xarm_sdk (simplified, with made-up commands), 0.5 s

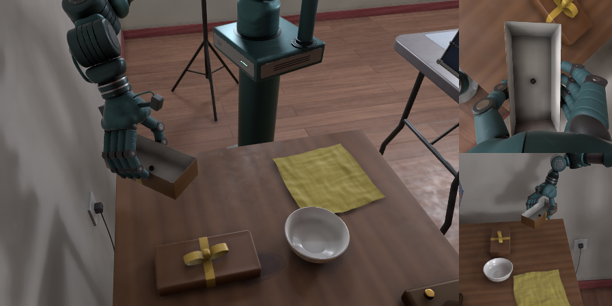R 624 511 117, -11 42 -90, 85 51 14, 80, tips 0 -52 144, 35 48 146, 12 47 146, -12 45 147, -35 44 147. Camera 741 1079 638, -36 -65 -67, -87 49 -1
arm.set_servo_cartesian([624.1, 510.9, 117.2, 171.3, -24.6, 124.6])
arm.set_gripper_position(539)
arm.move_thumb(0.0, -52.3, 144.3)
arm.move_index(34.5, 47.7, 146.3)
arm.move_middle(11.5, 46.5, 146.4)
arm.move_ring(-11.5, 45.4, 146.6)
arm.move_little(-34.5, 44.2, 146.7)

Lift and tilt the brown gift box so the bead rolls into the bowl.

arm.set_servo_cartesian([593.4, 562.5, 130.6, 158.1, -17.5, 137.4])
arm.set_gripper_position(441)
arm.move_thumb(0.0, -39.1, 144.3)
arm.move_index(34.5, 40.9, 146.3)
arm.move_middle(11.5, 40.8, 146.4)
arm.move_ring(-11.5, 40.7, 146.5)
arm.move_little(-34.5, 39.5, 146.6)
